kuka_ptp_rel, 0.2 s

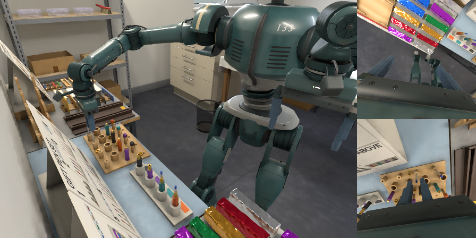R joints 63 71 -75 86 -98 79 -148, 449 -463 895, 0 0 -100, -30 -95 0, 20. L joints 107 54 -91 121 -74 96 -112, 371 200 1101, 0 0 -100, 0 -100 0, 110. Torso joints 438. Base. Camera 837 224 1355, -70 -51 -51, -60 80 2

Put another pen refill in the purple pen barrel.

R: PTP_REL {A1 -1.43, A2 -0.71, A3 -0.50, A4 -0.98, A5 -0.47, A6 -1.97, A7 -0.14}
L: PTP_REL {A1 0.02, A2 0.11, A3 0.02, A4 0.12, A5 0.01, A6 -0.01, A7 0.02}
